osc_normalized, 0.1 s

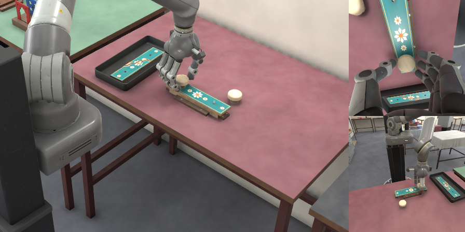R 639 86 866, 0 0 -100, -98 20 0, 56, tips 0 -40 176, 30 35 177, 0 39 178, -30 35 177. Base. Camera -556 -960 1988, 58 52 -63, 69 -73 3

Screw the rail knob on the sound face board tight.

[-0.002, -0.002, 0.004, -0.002, 0.000, 0.340, 0.26, 0.000, 0.000, 0.000, 0.000, 0.005, 0.007, 0.000, 0.000, 0.000, 0.000, 0.006, 0.007, 0.000, 0.000, 0.000]
